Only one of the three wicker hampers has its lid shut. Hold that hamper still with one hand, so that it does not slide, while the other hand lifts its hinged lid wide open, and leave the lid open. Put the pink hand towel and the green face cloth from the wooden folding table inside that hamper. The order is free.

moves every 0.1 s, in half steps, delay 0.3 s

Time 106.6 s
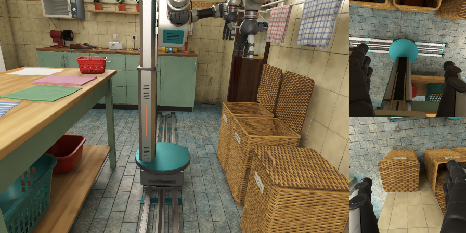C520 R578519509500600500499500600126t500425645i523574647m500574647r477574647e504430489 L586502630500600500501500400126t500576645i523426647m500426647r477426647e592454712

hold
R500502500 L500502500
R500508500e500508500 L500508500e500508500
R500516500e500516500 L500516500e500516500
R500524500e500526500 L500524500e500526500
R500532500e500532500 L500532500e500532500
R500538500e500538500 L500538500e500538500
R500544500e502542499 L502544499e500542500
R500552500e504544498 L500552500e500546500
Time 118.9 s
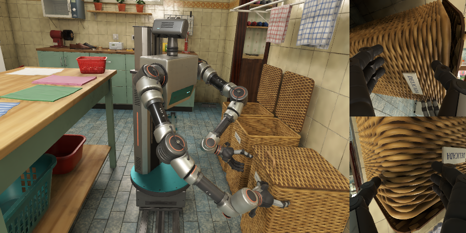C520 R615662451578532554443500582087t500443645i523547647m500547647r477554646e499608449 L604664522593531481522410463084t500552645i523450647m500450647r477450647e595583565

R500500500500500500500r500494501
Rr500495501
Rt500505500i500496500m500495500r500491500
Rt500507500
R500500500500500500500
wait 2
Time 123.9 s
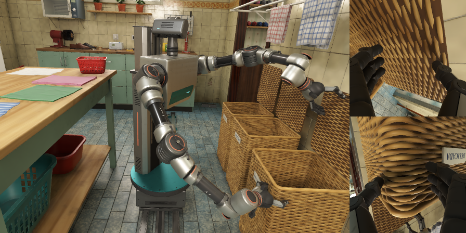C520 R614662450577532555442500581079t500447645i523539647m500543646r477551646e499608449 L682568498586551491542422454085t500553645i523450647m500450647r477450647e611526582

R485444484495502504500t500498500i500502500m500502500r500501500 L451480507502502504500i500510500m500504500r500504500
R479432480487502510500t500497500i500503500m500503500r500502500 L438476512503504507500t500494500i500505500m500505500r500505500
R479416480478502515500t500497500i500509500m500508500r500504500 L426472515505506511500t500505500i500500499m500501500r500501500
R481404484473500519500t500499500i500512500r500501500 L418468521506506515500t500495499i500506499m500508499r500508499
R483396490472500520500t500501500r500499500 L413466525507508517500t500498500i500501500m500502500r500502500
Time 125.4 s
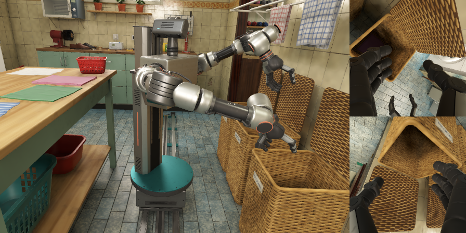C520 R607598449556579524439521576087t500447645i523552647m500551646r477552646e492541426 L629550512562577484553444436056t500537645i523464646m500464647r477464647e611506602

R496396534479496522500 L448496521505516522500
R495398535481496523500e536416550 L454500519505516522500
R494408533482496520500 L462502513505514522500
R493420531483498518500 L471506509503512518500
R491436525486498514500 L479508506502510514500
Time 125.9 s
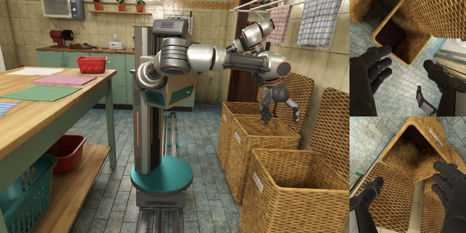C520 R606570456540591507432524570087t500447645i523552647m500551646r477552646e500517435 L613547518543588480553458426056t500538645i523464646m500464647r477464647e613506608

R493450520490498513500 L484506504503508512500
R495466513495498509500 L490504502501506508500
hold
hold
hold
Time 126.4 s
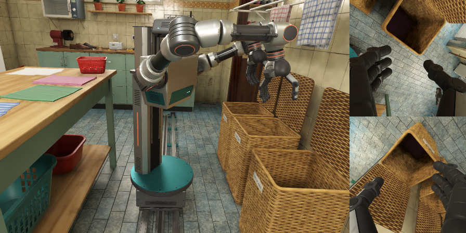C520 R603552463527596496428523565087t500447645i523552647m500551646r477552646e506502446 L606549521529594479551467420056t500538645i523464646m500464647r477464647e615509610

hold
hold
B500500497
R500500500 B500501492
B499501487
B499501481
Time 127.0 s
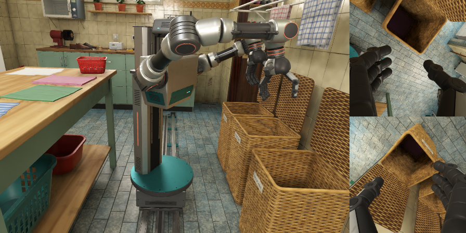C520 R603551463526596496427522565087t500447645i523552647m500551646r477552646e507501447 L606549521528594479550467420056t500538645i523464646m500464647r477464647e616510610

B499502475
B498502470
B498503465
B498504459
B497504454
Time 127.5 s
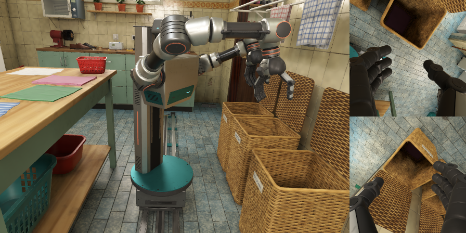C520 R595552456526596495432522570087t500447645i523552647m500551646r477552646e499501447 L601549513526594477545467417056t500538645i523464646m500464647r477464647e617510603

B496504450
B496504446
B495505441
R500500500498500501500 B495505437
B494506433
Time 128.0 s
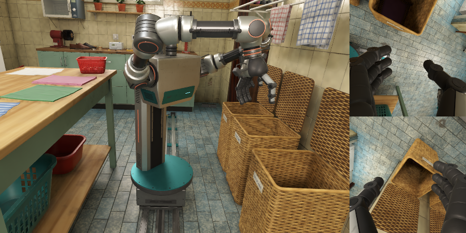C520 R572552442525596490445522580087t500447645i523552647m500551646r477552646e477501449 L588549497522594473530467411056t500538645i523464646m500464647r477464647e619510584

B493505430
B491505427
B491506424
B490506421
B489505419
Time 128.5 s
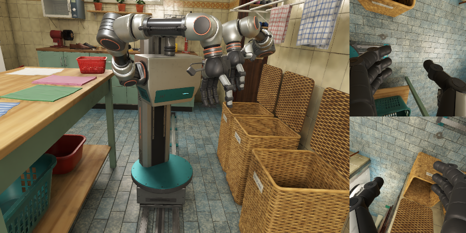C520 R533552429521596484466523591087t500447645i523552647m500551646r477552646e445501459 L563549479514594468507467406056t500538645i523464646m500464647r477464647e615510556

R500500500 B489504418
B488504417
B488503415
B487502414
B487502414
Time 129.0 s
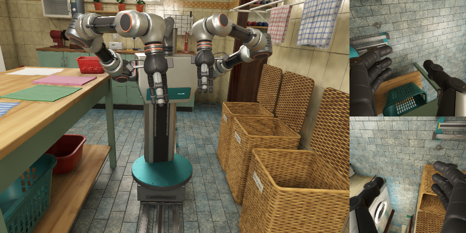C520 R483552428515596478495523597087t500447645i523552647m500551646r477552646e408501483 L526549467504594465478467408056t500538645i523464646m500464647r477464647e599510525

B487501415
L501500502500500500500 B487500415
B487499415
B488498416
B488498419
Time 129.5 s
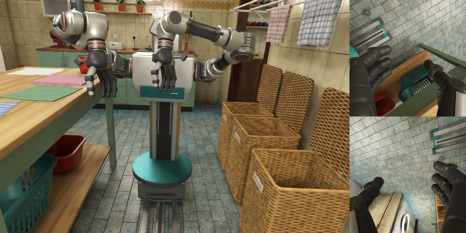C520 R430552445507596474527523594087t500447645i523552647m500551646r477552646e377501521 L483549467493594466450467420056t500538645i523464646m500464647r477464647e571510499

L502500499 B489497421
B490496423
B491496425
B491496428
B492496431
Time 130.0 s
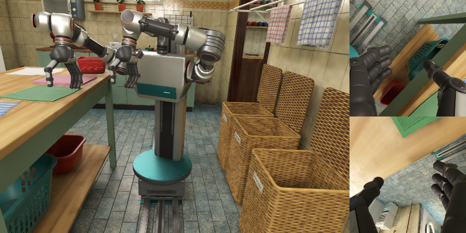C520 R388552472500596473552523583087t500447645i523552647m500551646r477552646e357501565 L445549479484594469430467437056t500538645i523464646m500464647r477464647e535510484

B493496435
B494496439
B495496443
B496496447
B497496451
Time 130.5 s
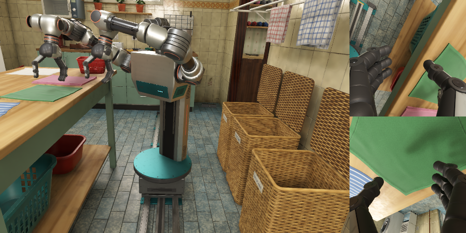C520 R353551512492596474573523564087t500447645i523552647m500551646r477552646e350501606 L410549502476594475414467460056t500538645i523464646m500464647r477464647e500510480

B497497456
B497498462
B498498467
B499498472
B499498478
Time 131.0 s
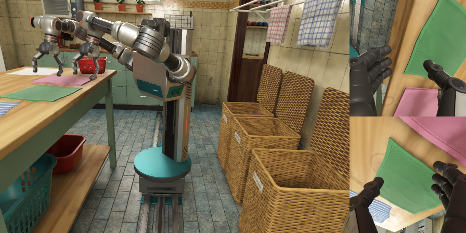C520 R336552541488596476584523549087t500447645i523552647m500551646r477552646e351501635 L390549521472594480408467477056t500538645i523464646m500464647r477464647e474510483

B499499483
B499499489
B500500494
hold
hold
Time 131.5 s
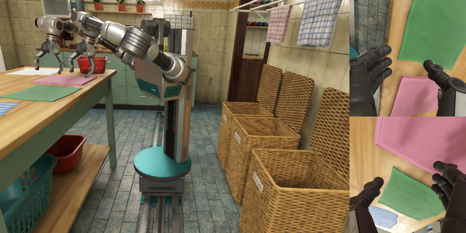C520 R330552556486596478588523541087t500447645i523552647m500551646r477552646e354501650 L382549531470594483407467485056t500538645i523464646m500464647r477464647e460510486

hold
hold
hold
hold
R503502503m500499500r500499500 L497500497
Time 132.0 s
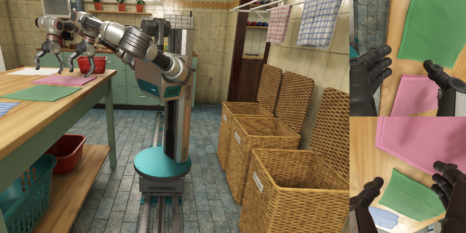C520 R329551556485596478588523541087t500447645i523552647m500551646r477552646e354501651 L381549531470594483407467486056t500538645i523464646m500464647r477464647e459510486

R514506518507496497500t500506500i500495500m500493500r500493500 L479500485505502491500
R528510538514492492500t500512500i500489500m500488500r500488500 L455500469508504482500
R542512554518488491500i500489500m500488500r500488500 L434506454510506477500
R550510564518488491500t500508500i500489500m500495500r500495500 L422514447512506476500
R553510567517488489500t500505500i500495500m500495500r500495500 L422524445512506476500
R550516564517488489500t500505500i500496500r500496500 L427536448509506479500
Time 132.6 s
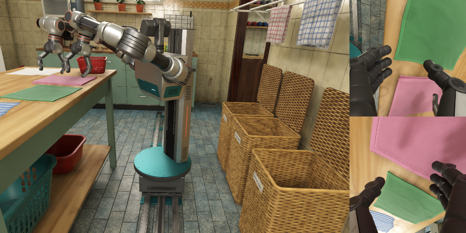C520 R333553561488598483588518545077t500451645i523547647m500546646r477546646e354501653 L377549527476596487404474486056t500538645i523464646m500464647r477464647e456512488

R537526550514490492500i500494499m500493500r500493500e500502526 L442548459507504484500
R526536533510494494500t500501500i500498500m500498500r500498500e498504516 L460552471504504490500
R516536517509496494500t500507500i500497500m500497500r500497500 L479546485502502495500
R506532509505498496500t500501500i500502500m500501500r500501500 L491536493501500497500
R502520504 L497520497
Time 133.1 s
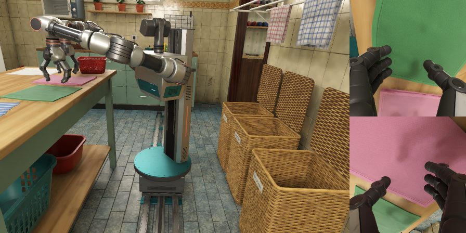C520 R345557578497600496583505555059t500460645i523536647m500537646r477537646e354501663 L358557514497600498401497490056t500538645i523464646m500464647r477464647e439520500

hold
Rm500501500
hold
R499500498
hold
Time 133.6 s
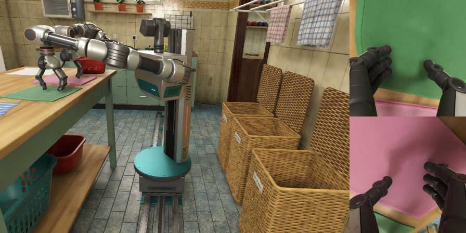C520 R347564580500600500582500557056t500462645i523536647m500536646r477536646e352503664 L355564512500600500400500491056t500538645i523464646m500464647r477464647e435525502

hold
R499500498
L498500501
hold
hold
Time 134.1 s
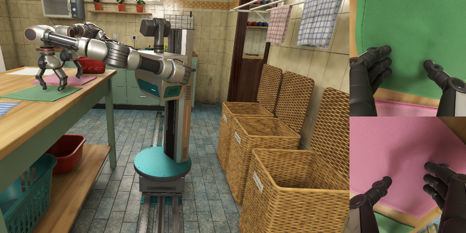C520 R347564580500600500582500557056t500462645i523537647m500536646r477536646e352503663 L355564512500600500400500491056t500538645i523464646m500464647r477464647e436525502

hold
R500504500 L500506500
R500512500 L500514500
R500516500 L500518500
R500516500 L500518500
R500512500 L500516500
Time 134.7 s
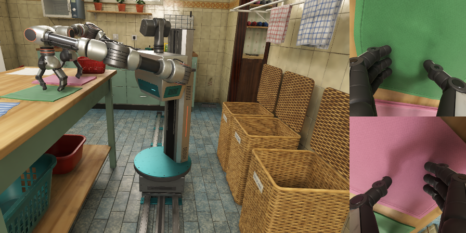C520 R347564580500600500582500557056t500462645i523537647m500536646r477536646e352503663 L355565512500600500400500491056t500538645i523464646m500464647r477464647e435525502

L500516500
L498514501
R497508499 L498512501
Rm500502500r500502500 Li500498501r500498501
Rm500502501r500502501 Lm500498501
hold
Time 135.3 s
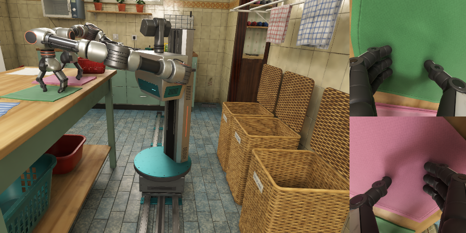C520 R347567580500600500582500557056t500462645i523536646m500536646r477536646e352504663 L355567512500600500400500491056t500539645i523465646m500465646r477465646e435526501

hold
Rt500505500i500495500m500495500r500495500 Lt500495500i500504501m500504501r500504501
Lm500505500
Rm500495500r500495500 L497512499i500505500r500505500
R497508499t500505500i500495500m500495500r500495500 Lt500495500i500505500m500505500r500505500
Rt500505500m500495500r500495500 Lt500495500i500505500m500505500r500505500
Rt500505500i500495500m500495500r500495500 Lt500495500i500505500r500505500
Rt500505500i500495500m500495500r500495500 Lt500495500i500505500m500505500r500505500
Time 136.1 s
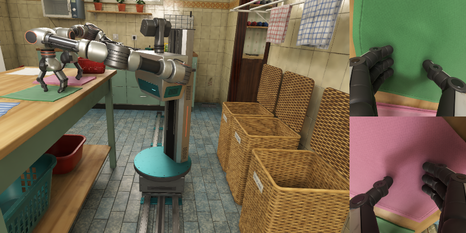C520 R348566580500600500582500557051t500464645i523533646m500533647r477533647e352504663 L356567512500600500400500491050t500536645i523467647m500468646r477467647e435526501

Rt500505500m500495500r500495500 Lt500495500i500505500m500505500r500505500
Rt500505500i500495500m500495500r500495500 Lt500495500i500505500
Rt500505500m500495500r500495500 Lt500495500i500505500m500505500r500505500
Rt500505500i500496500m500495500r500495500 Lt500495500i500505500
Rt500505500i500496500m500495500r500495500 Lt500494500i500505500m500504500r500504500
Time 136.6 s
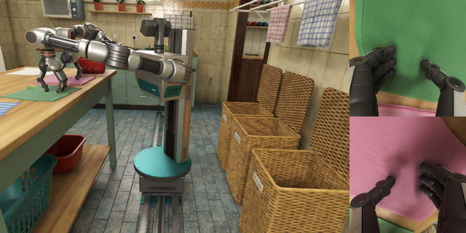C520 R348566580500600500582500557041t500469645i523529646m500528647r477528647e352504663 L356567512500600500400500491041t500531645i523472647m500473646r477472646e436526501

Rt500506500i500496500m500495500r500495500 Li500505500m500504500r500504500
Rt500506500i500496500m500495500r500495500 Lt500494499i500505500m500504500r500504500
Rt500506500i500496501m500495500r500495500 L497512499i500504500m500504500r500504500
Rt500506500i500496501m500495500r500495500 Lt500495500i500504501m500504501r500504501
Rt500506499i500496500m500495500r500495500 Lt500496500i500504500m500504500
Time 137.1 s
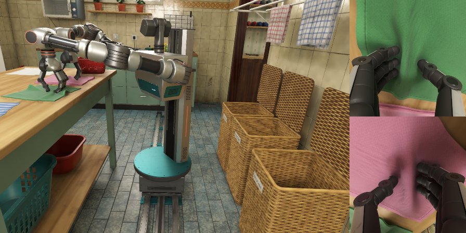C520 R348566580500600500582500557031t500473645i523524646m500522646r477522647e352504663 L355567512500600500400500491031t500527645i523477646m500478646r477476646e436526501

Rt500506500i500495500m500495500r500495500 Lt500496500i500505500m500504500r500504500
Rt500506500i500495500m500495500r500495500 Lt500495500i500505500m500505500r500505500
Rt500505500i500495500m500495500r500495500 Li500505500r500505500
Rt500506500i500495500m500495500r500495500 Lt500496500i500504500m500504500r500504500
Rt500506499i500495500m500495500r500495500 Lt500495500i500504500m500504500r500504500
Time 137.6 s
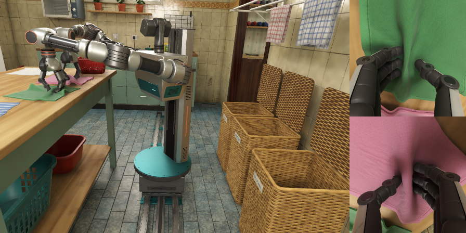C520 R348566580500600500582500557018t500481645i523518647m500516647r477516647e352504663 L356567512500600500400500491020t500521645i523484646m500483646r477481646e436526501

Rt500502499i500495500m500495500r500495500 Li500504500m500504500r500504500
Ri500495500m500494500r500494500 Lt500495500i500504500m500504500
Ri500495500m500494499r500494499 Lt500495500i500504500m500504500r500504500
Ri500494499m500498499r500494499 Li500504500m500504500
Rr500494499 Lt500499500i500504501m500504501r500504501
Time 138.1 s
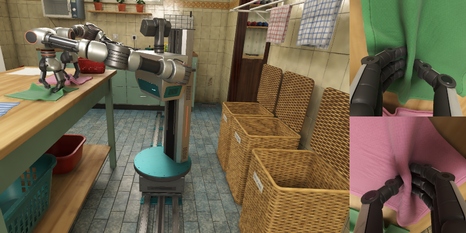C520 R348566580500600500582501557010t500484646i523512647m500512647r477510647e352504663 L356567512499600500400499491009t500516645i523490646m500489646r477487646e436526501

Ri500495500r500494500 Lt500501500i500504500m500505500
Rt500501500i500495500 Li500505500m500501500r500504500
Ri500495500r500495499 Li500505500r500505500
Rt500503499i500498499r500497499 Lt500499500r500505500
Rt500514495i500493497m500493498r500491496 Lr500505500
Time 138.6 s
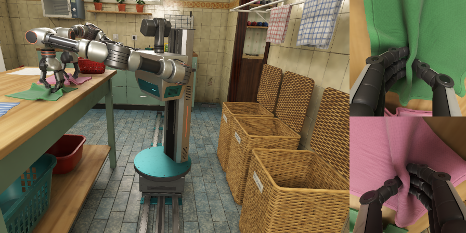C520 R348566580500600500582500557009t500483645i523507647m500510647r477505647e352504663 L356567512499600500400499491004t500514645i523494647m500492647r477491646e436526501

Rt500525488i500487494m500487495r500485493 Lt500494498i500503498m500503499r500502499
Rt500532482i500483491m500483492r500482490 Lt500483492i500509495m500509496r500507496
Lt500473485i500515492m500515493r500512493
Rr500485492 Lt500470483i500515492m500517492r500513493
Lt500472483i500511494
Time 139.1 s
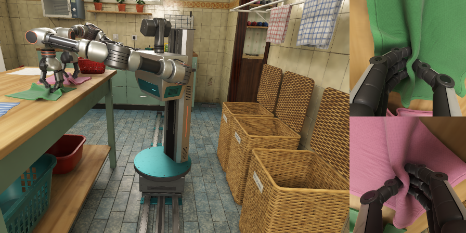C520 R348566580500600499582501557007t500485645i523503646m500509646r477501647e352504663 L356567512499600500400499491004t500515645i523498647m500493647r477498646e436526501

Lt500473484i500506497r500506497
Lr500504498
hold
R497498499 L499502498
R497484499500498500500 L500486500502502499500
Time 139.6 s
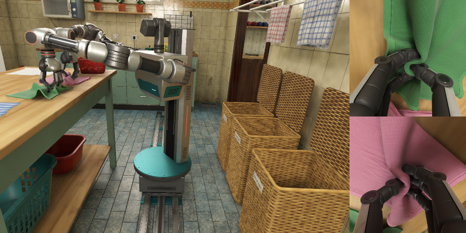C520 R348567580500600499582501557006t500486644i523500645m500509646r477498645e352504663 L355567512499600500400499491001t500511644i523511640m500491646r477507641e436526501

R498466496498496501500 L503468501503502503500
R501448493496496502500i500489494 L508448503505502507500m500520492r500504498
R507436484495492504500r500488493 L517434504508502510500i500503498m500521491
R507426474493488505500 L526428507513502512500
R506430463491484506500 L536432509518502517500m500522491
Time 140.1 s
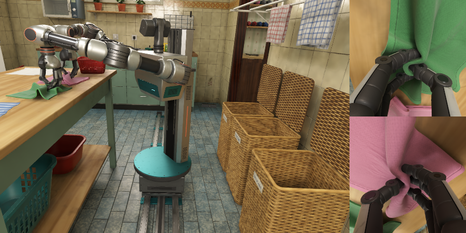C520 R347563580500600499581501558006t500486644i523499644m500510646r477497645e352503663 L355564512499600501400499492001t500509643i523511640m500490647r477508641e436525501

R510442455490480506500 L544444512521504520500
R511456452489480509500e514480477 L547458513524504521500
R509468458489480509500 L543472511524504521500i500503499
R507478465489482509500 L536480509521504520500
R506488472490484508500 L527488508518502517500
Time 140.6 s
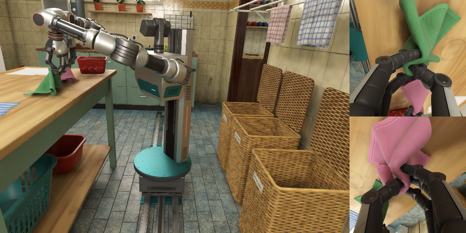C520 R349544570496599491572510569006t500487644i523499644m500510646r477497645e356498659 L364545515484597516401484493001t500508643i523512640m500489647r477509641e447520491

R503494481493488505500 L517494506513502512500
L510498503
R500500500498498501500
hold
hold
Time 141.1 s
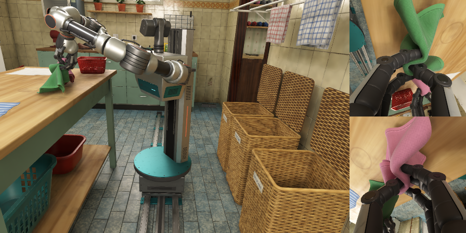C520 R351539562491598482561520577006t500487644i523499644m500510646r477496645e357495655 L372541518470590531405471492001t500508643i523513640m500489647r477509641e460525479

hold
hold
hold
hold
hold
